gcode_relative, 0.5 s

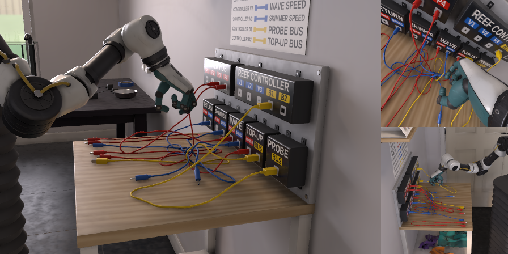R 435 -403 143, -5 17 -98, 77 -63 -15, 13, tips 17 27 106, 17 67 108, 6 44 74, -10 40 66, -21 39 59. Base. Camera -236 -1115 373, 69 67 -26, 70 -72 1

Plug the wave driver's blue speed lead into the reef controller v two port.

G91 G1 X-2.2 Y-7.4 Z-5.3 A-3.7 B6.2 C37.1 S13.1
